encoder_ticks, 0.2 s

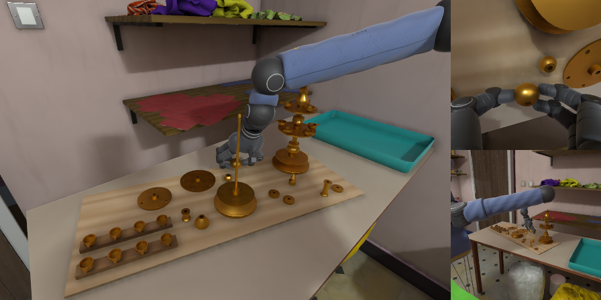R joints 109 45 -117 113 -65 -20 89, 823 -271 41, 45 -6 -89, 37 92 12, 31, tips 0 -28 158, 15 29 160, -15 22 159. Torso joints 571. Camera 282 136 478, 73 -48 -49, -55 -84 2
3286,2559,717,3338,1307,1826,3065,31,0,-28,158,15,29,160,-15,22,159,571

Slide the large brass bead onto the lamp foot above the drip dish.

3287,2559,718,3338,1305,1828,3065,17,0,-16,153,15,16,155,-15,13,156,571
